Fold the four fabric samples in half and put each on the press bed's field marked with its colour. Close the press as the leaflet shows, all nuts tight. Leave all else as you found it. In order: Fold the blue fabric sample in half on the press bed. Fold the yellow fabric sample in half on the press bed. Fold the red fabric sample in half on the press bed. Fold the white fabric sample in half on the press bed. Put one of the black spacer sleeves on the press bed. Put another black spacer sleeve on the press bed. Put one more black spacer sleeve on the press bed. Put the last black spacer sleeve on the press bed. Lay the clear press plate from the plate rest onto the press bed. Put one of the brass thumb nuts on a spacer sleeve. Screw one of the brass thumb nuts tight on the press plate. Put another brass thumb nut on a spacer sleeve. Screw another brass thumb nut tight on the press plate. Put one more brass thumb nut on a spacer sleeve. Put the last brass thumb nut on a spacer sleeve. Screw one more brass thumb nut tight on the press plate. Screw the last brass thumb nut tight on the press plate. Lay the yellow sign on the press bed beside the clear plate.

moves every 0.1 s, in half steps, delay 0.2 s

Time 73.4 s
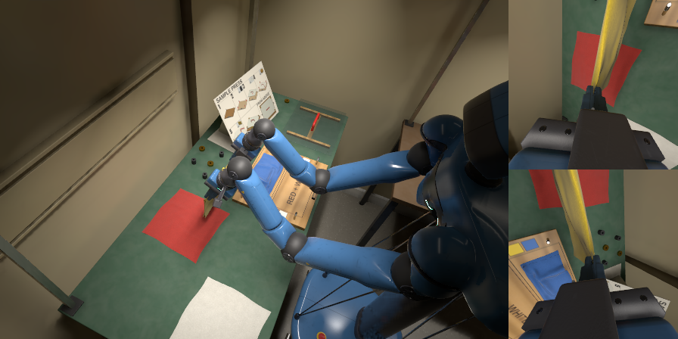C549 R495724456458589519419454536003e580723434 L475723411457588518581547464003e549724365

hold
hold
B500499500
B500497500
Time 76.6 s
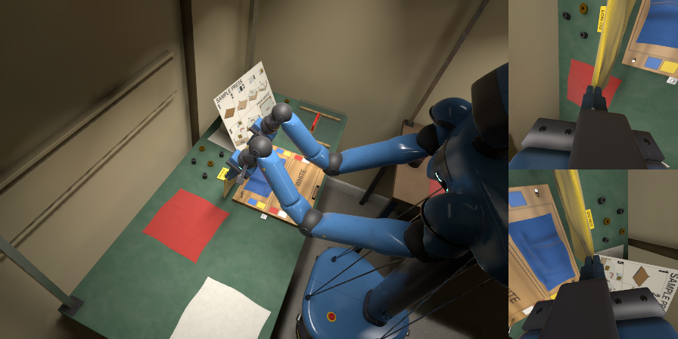C549 R511724478458589519419454536003e596723456 L490724433457589519581546464003e565724387

B499497500
B499497500
hold
hold
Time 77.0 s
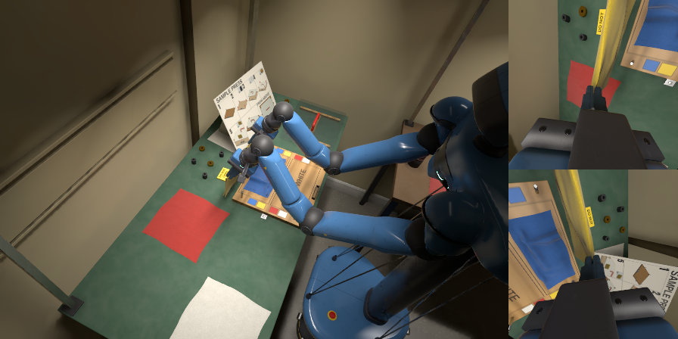C549 R512724480458589519419454536003e597723457 L492724434457589519581546464003e566724388

hold
hold
hold
hold
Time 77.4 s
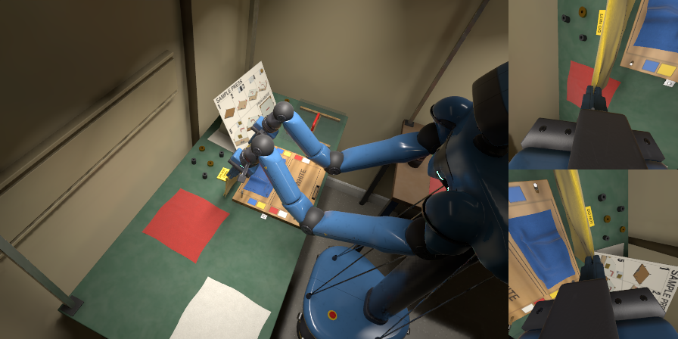C549 R512724480458589519419454536003e597723457 L492724434457589519581546464003e566724388

hold
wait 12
R505498511 L505498511
R510498522501500502500 L510498522501500502500
R516500535502500504500 L516500535502500504500
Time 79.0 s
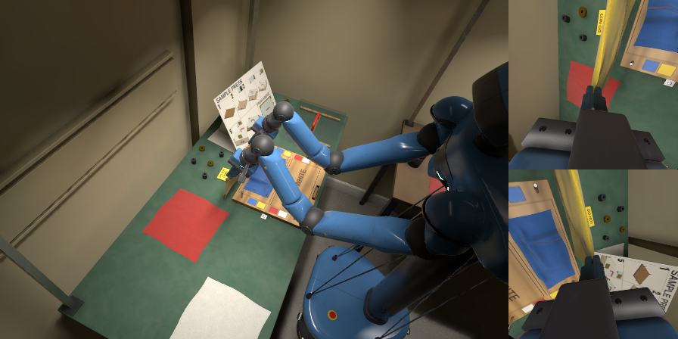C549 R512723481458589519419453536003e597723458 L492723436457588519581547464003e566724389

R520500544502500505500 L522500543502500505500
R522500549502498505500 L524500548502500505500
R524502553502498505500 L525502550502498505500
R526504552502500505500 L526504552502498505500
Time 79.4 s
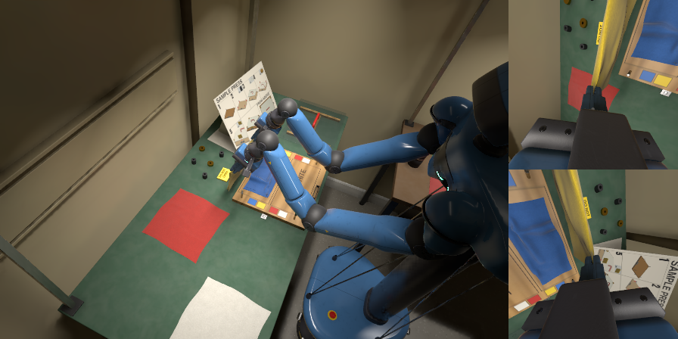C549 R516724489455587520421450535003e600726462 L496724444455587520579550465003e569724393

R525508550502500505500 L525508550502500505500
R522520545 L522520545
R522532538 L521534537
R518544531 L518542531
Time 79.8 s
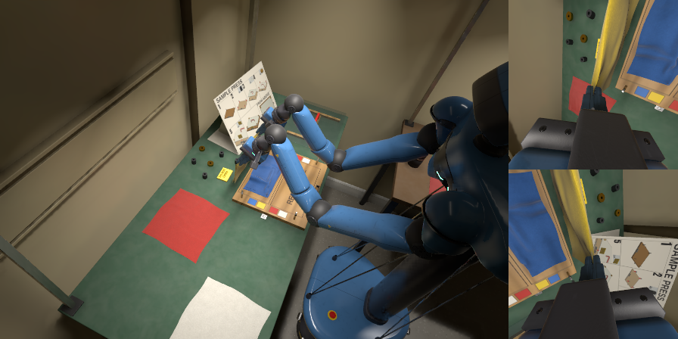C549 R522727502451585521422447534003e605730468 L502727456452585521578553466003e574725397

R516544526 L516542526
R509528516 L511526515
L503508503
hold
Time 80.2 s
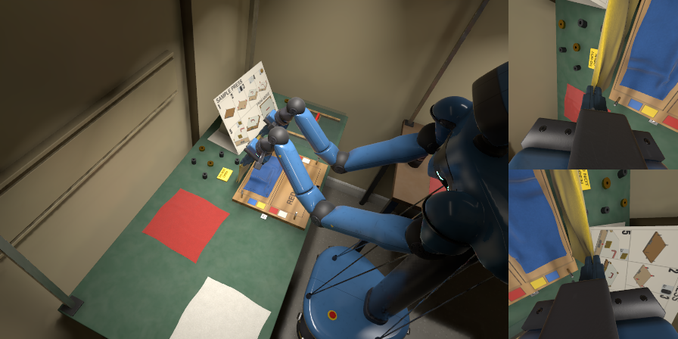C549 R525735506452585521422447534003e611734469 L505734461452585521578553466003e578727398

hold
hold
hold
R503500501
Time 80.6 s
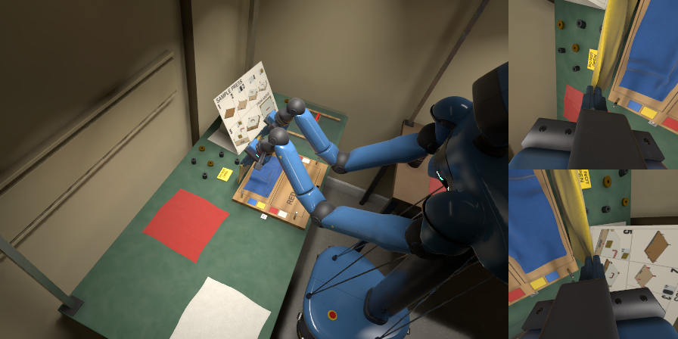C549 R524735506452585521422447534003e610734469 L505735460452585521578553466003e578728398

R502506499 L500504500
R502512499 L502512499
R502520499 L504522498
R505526498 L504526498501500502500
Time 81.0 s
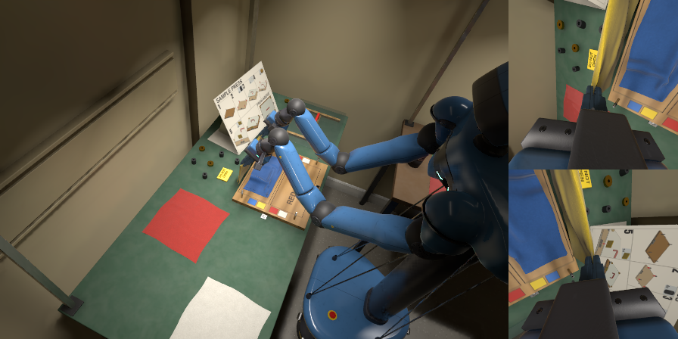C549 R525736506452585521422447534003e611735469 L505736461452585521578553466003e579728398

R509530496 L509530496
R514530496 L513530494
R521526493 L518524492
R526520489 L526520489
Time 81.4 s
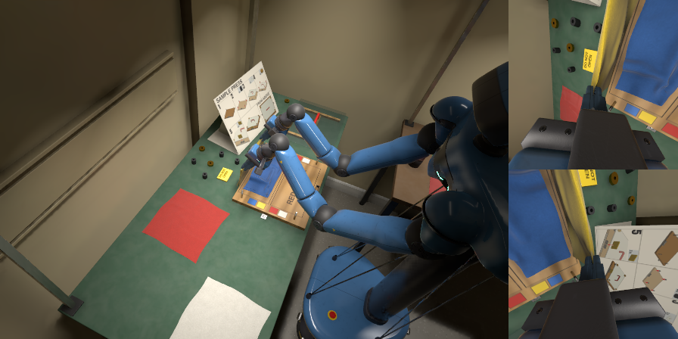C549 R526742505452585521422447534003e615739467 L506742460451585521577553466003e581732395

R527518488 L527518488
R527518488 L527518488
R526520489 L526520489
R524522489 L524522489
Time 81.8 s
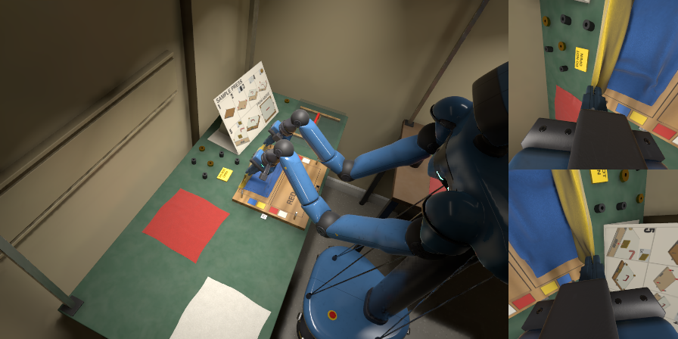C549 R532747503451585521422447534003e621743465 L512747457451585521577553466003e586737392

R525522491501500502500 L524522489501500502500
R525520491 L524522489
R526520489 L526522490
R526522489 L526522490
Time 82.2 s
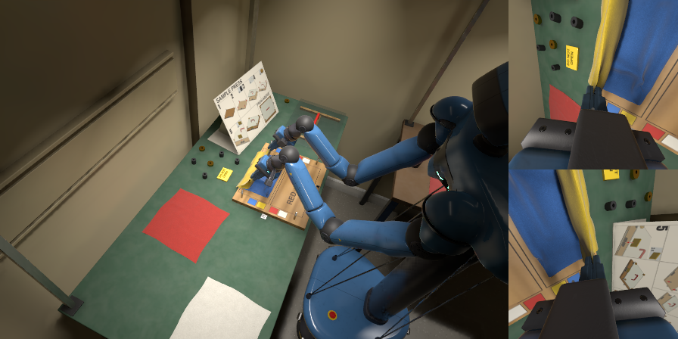C549 R538752501451584522423446534003e627748462 L517752455450584522577554466003e590742388

R524522489501500502500 L526522489501500502500
R524520489 L523520488
R526520489 L524518489
R526520489 L526520489
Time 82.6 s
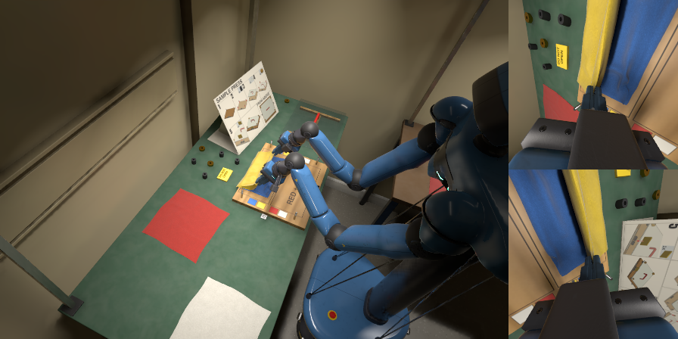C549 R543757498450584522423445534003e634752459 L523757453450584522577555466003e595746384

R526520489501500502500 L526520489501498502500
R526520489 L526518489
R525516491 L524516489
R521512493 L520514491
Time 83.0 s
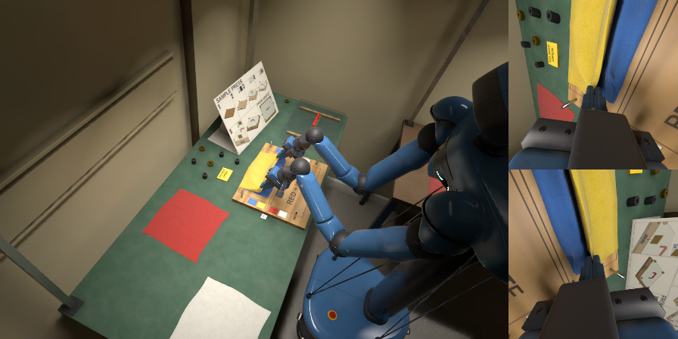C549 R549761496449583522424445533003e641755456 L529761450449583522576556467003e600750380

R515510493 L515510493
R509508496 L509508496501500502500
R505504498501500502500 L505504498
R502500499
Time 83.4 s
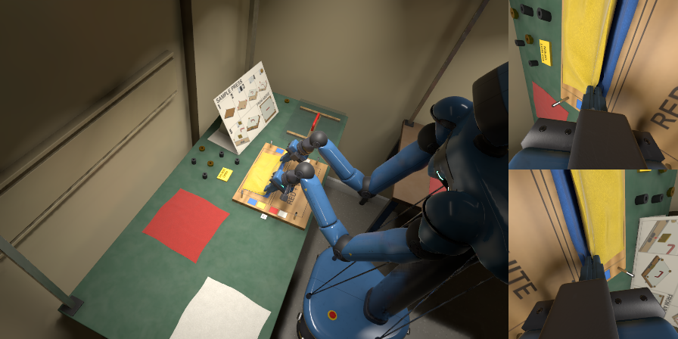C549 R552764494449583522424444533003e645756455 L532764449449583522576556467003e603752377

hold
hold
hold
R500498500500500500531 L499498498500502500531
R500496500 L499496498
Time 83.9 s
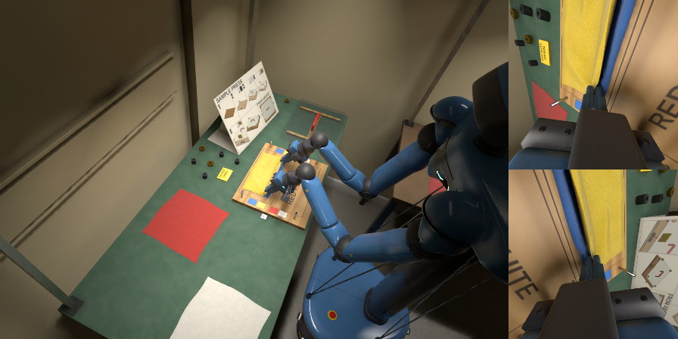C549 R552764494449583522424444533003e645757454 L532764449448583523576556467003e603752377

R502494499 L501494497497500499500
R502494499501500497500 L502492499
R504494498 L504494498500500500500
R504494498500500500500 L504494498
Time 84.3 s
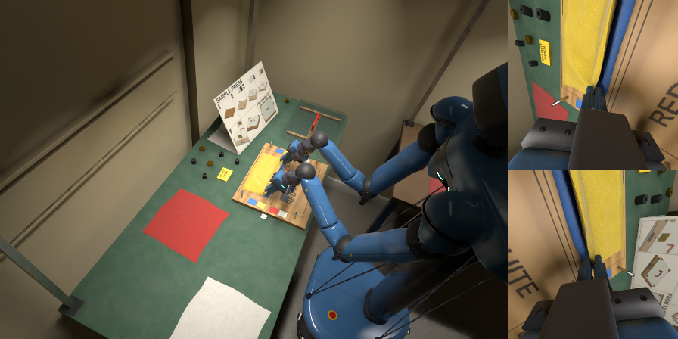C549 R553763494449583523424445533031e645756454 L533762448449583522576556466021e603752378

R507494497 L507494497
R511492495 L511492495
R515488493 L515488493
R516482493 L516482493
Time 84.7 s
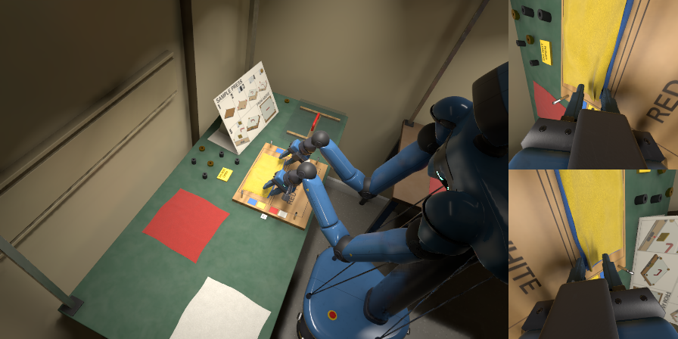C549 R554761493449583523424444533034e645757454 L534761447449583522576556467034e603752377

R518474492 L518474492
R520466491 L520466491
R515456493 L515456495
R507452497 L510454498
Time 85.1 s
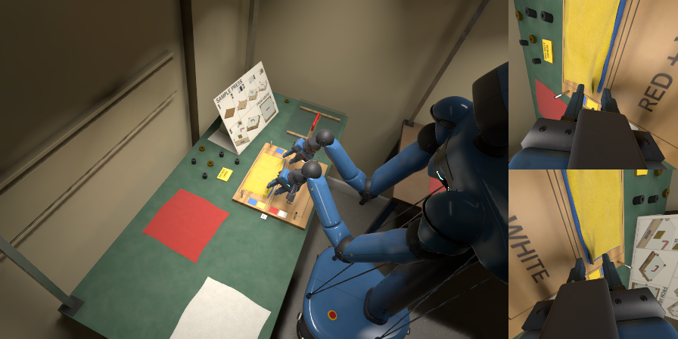C549 R558756491449583523424444533034e646757454 L538756446449583522576556466034e604752377

R504470498 L504470498
hold
hold
hold
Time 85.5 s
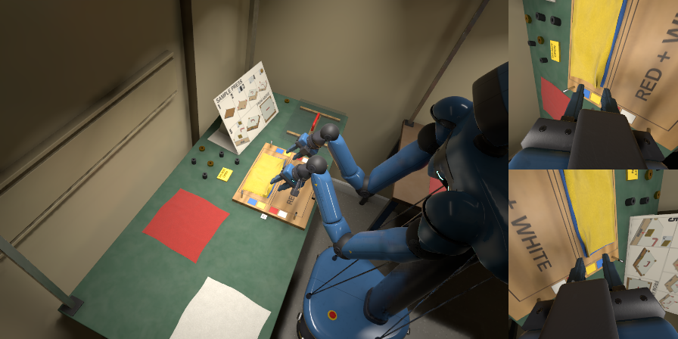C549 R559749491449583523424444533034e642756455 L539749445449583522576556466034e603751380

R484496498499500498514 L484496498499500498514
R465492496498500496500 L467492495498500496500
R446490492498500495500 L450490492498500495500
R434490490497500493500 L436490489497500493500
R428490486496500491500 L426492487496500491500
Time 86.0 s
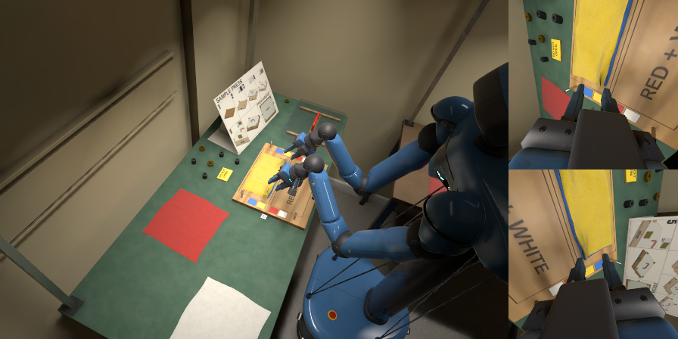C549 R552748490451585522422447534034e635753457 L533748444451585521577553466048e598749382

R423492484493500490500 L422494487495500489500
R425496484490502483500 L419496486492502482500
R427500484488506477500 L421500485489506476500
R429502484487506475500 L422502487487506475500
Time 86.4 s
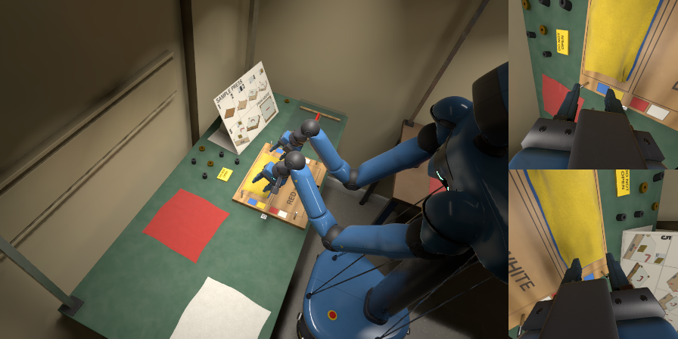C549 R536747487460590517418457537048e619744459 L515747442460590517582543463048e585741386

R435502481487506475500 L424502486486506473500
R444500483488506477500 L433500488488506477500
R455500487491504480500 L445500490492504482500
R467500491493504485500 L459498492494502487500
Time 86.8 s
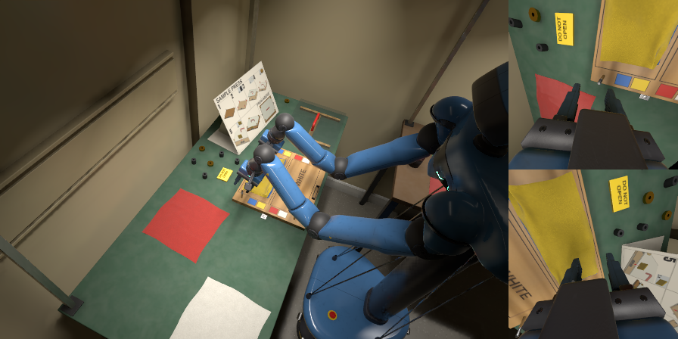C549 R521748483479597509413477544048e602728461 L499748439480597509587522455048e568725390

R477498493494502492500 L472498495496502491500
R489498496 L486498498
hold
hold
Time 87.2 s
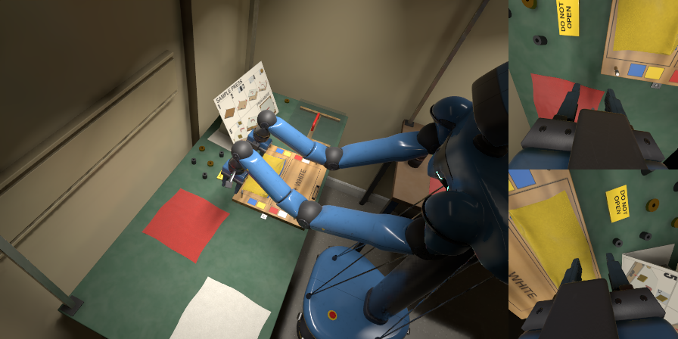C549 R515748482487599506413486547048e595719461 L492748438488599506587514453048e561716391

hold
hold
B503506500
B507516501
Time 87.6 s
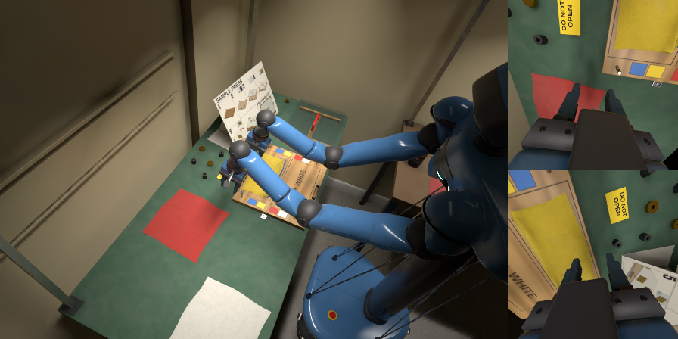C549 R515748482487599506413486546048e595719461 L492748438487599506587514453048e561716391

B511528501
L495504494499500498500 B515538501
B519546502
B522552502
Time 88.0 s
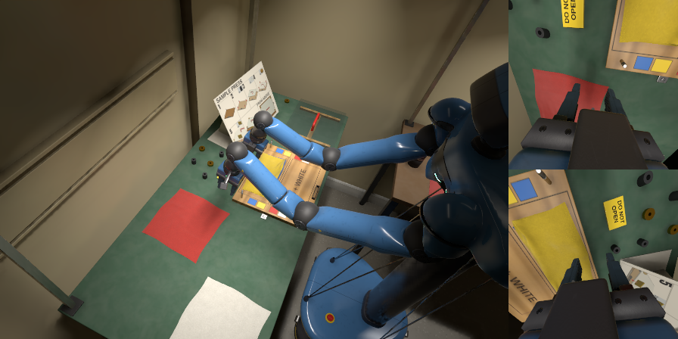C549 R509748476487599505413486546048e586719453 L485747431487599506587514454048e552716382

L497500499 B524556502
B524557502
B524557502
B523555502
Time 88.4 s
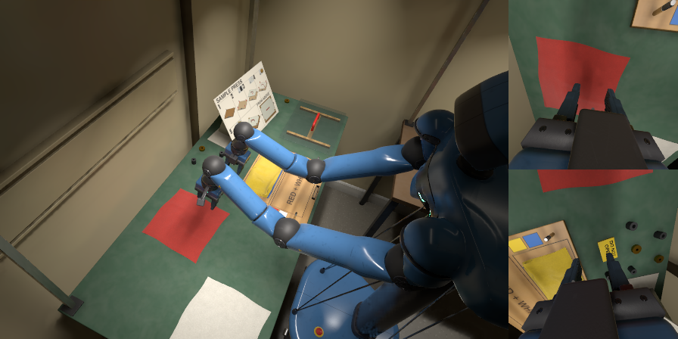C549 R486748454487599505412486546048e566719434 L463748410487599505588514454048e533716364

B521550502
B517542501
B514534501
B510524501
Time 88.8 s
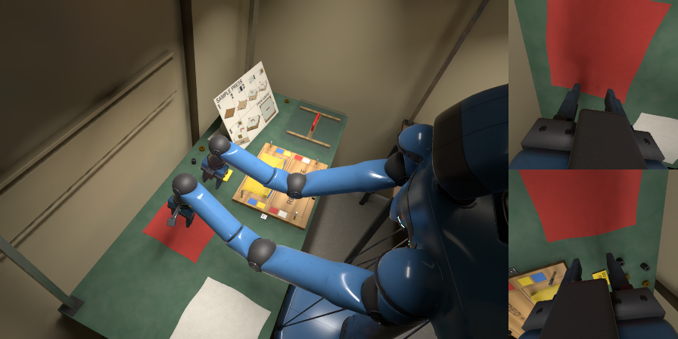C549 R468748436487599506412486545048e549719417 L445748392488599506588513455048e515716346

B505513501
R503498503
hold
hold
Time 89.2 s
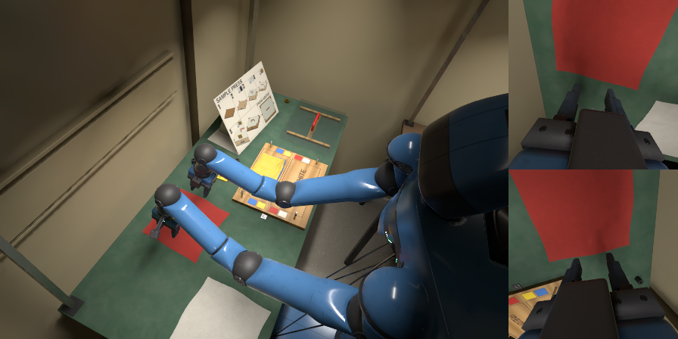C549 R462748430487599506412486545048e543719412 L439748386488599506588513455048e510716341

hold
hold
hold
hold
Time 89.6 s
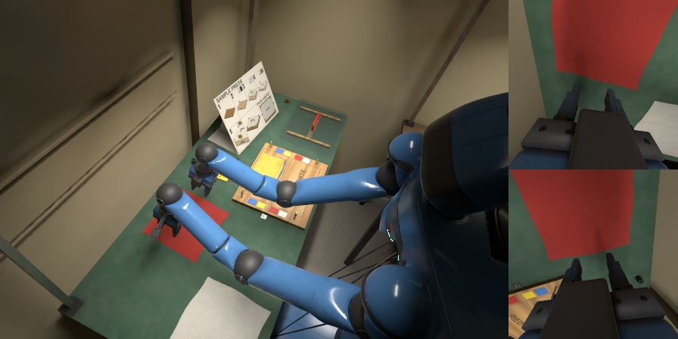C549 R463748431487599505412486545048e543719412 L440748387487599505588514455048e510716341

hold
hold
hold
R501526502497500493500 L501526502497500493500
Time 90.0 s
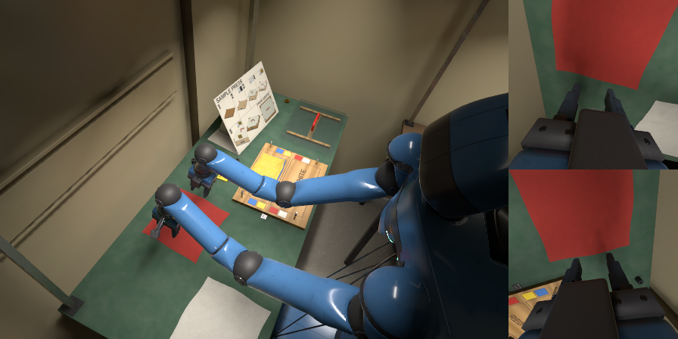C549 R463748431487599505412486545048e543719412 L440748387487599505588514455048e510716341

R502550504494502485500 L502550504494500485500
R501558506493502483500 L501560506493502483500
R502554506494500485500 L499554507494502485500
R503532503496500491500 L501532502
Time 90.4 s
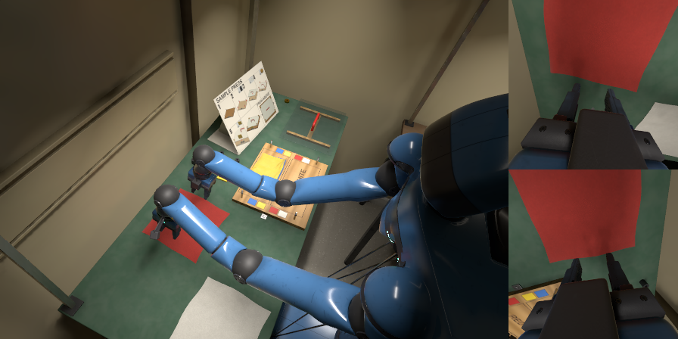C549 R463757432496600502411496546048e542716413 L440757387496600501589504454048e508711342

hold
hold
hold
hold
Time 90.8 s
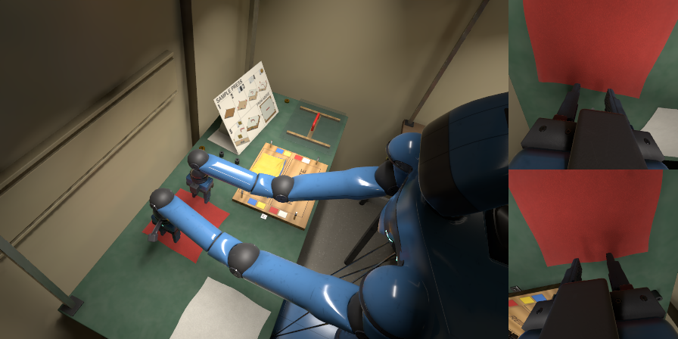C549 R464761432500600500411500546048e540714414 L440761388500600500589500454048e507708343

hold
R499524503 L502522504
R500544504 L502544504
R501552506 L502552504499498498500
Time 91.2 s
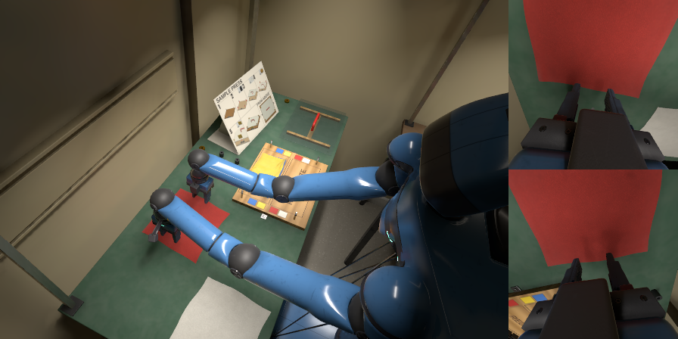C549 R463761432500600500411500546048e541714414 L440761388499600500589501454048e507708343

R501548506 L500546504
R502530504 L499528503
R500508500
hold
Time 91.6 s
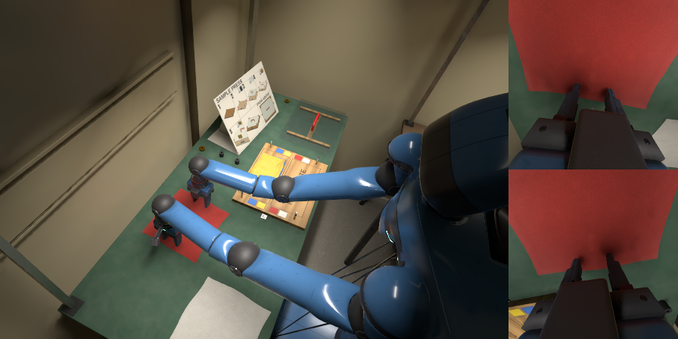C549 R464772433500600500411500546048e541715415 L441772389501600499589499454048e506705344

L502498499
hold
hold
R500502500 L500502500
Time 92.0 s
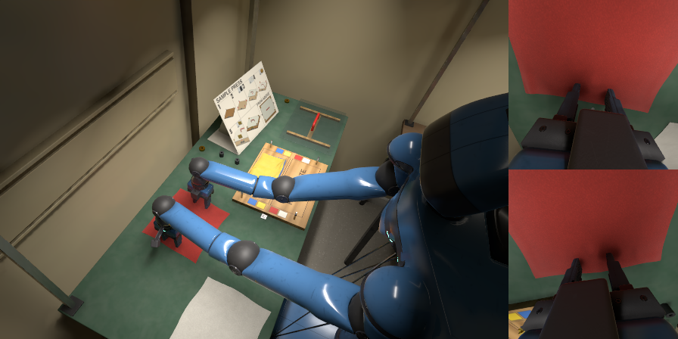C549 R464772433500600500411500546048e541715414 L440772389500600500589500454048e506706344

R500506500 L502504499
R500506500 L502504499
R500506500 L500506500
L500506500
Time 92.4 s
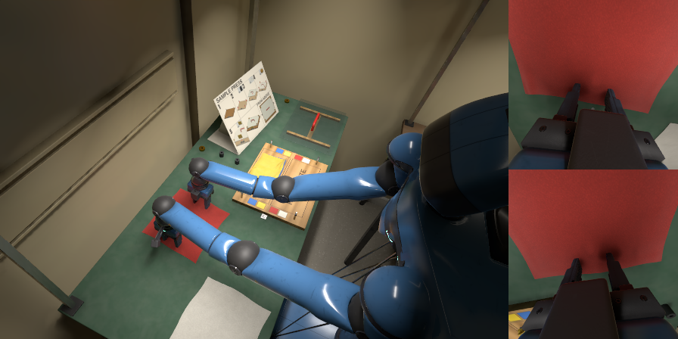C549 R463773433500600500411500546048e541715415 L441773389500600500589500454048e506706344

hold
hold
R500508500500500500490 L502508499500500500490
R500506500500500500490 L502508499500500500490
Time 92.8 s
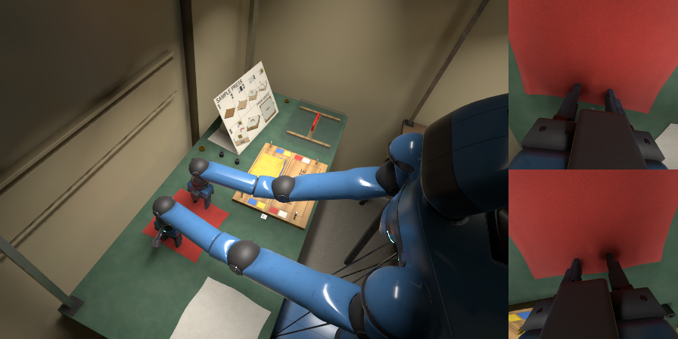C549 R463773433500600500411500546048e541715415 L440773389500600500589500454048e506705344

R500506500500500500490 L500508500499500498490
R500508500
L500506500502500499490
R500508500500500500490 L502508499502500499490
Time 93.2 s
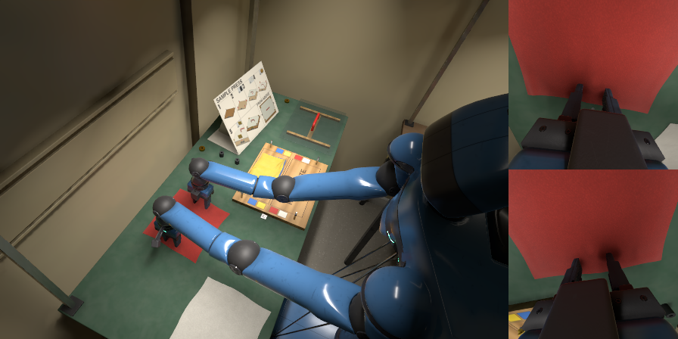C549 R464773433500600500411500546039e541715414 L440773389500600500589500454038e506704344

R500506500500500500490 L500508500499500498490
R498508501500500500490 L500508500499500498490
L502510499500500500490
L501510497500500500490
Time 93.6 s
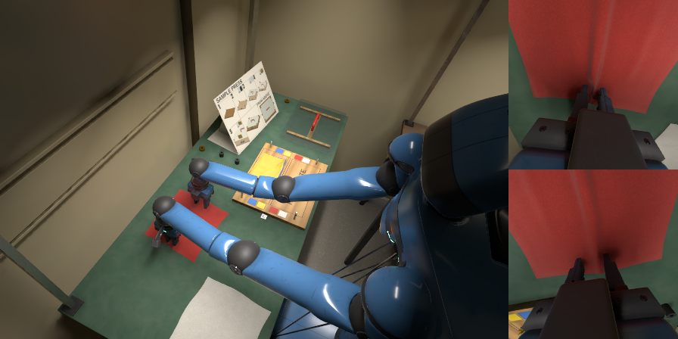C549 R464773433500600500411500546033e541714414 L440773389500600500589500454014e506705344

R501506502500500500490 L499510498499500498494
R501508502500500500490 L500510500499500498494
R499508503500500500490
R499508503500500500490
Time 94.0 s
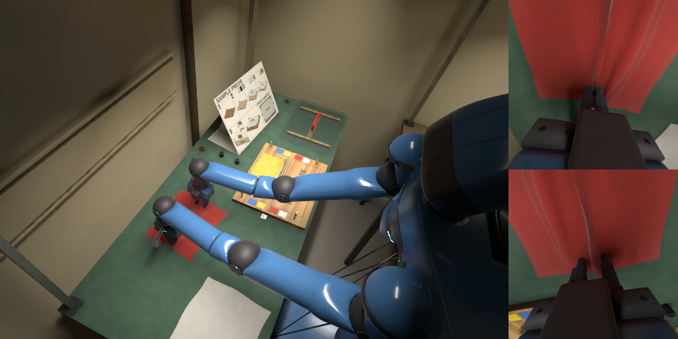C549 R464773433500600500411500546021e541715414 L440773389500600500589500454004e506705344

R498508501500500500490 L501508497
R498508501500500500494
R499508503500498500494
R501506502 L499510498
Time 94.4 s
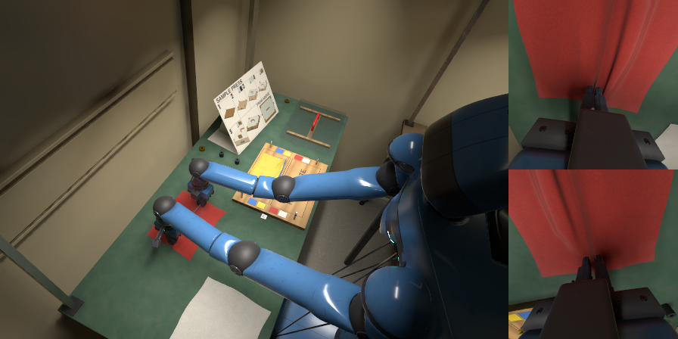C549 R464773433500600500411500546009e541715414 L441773389500600500589500454004e506706344

R501506502500500500500
L501508497
R501508502
hold
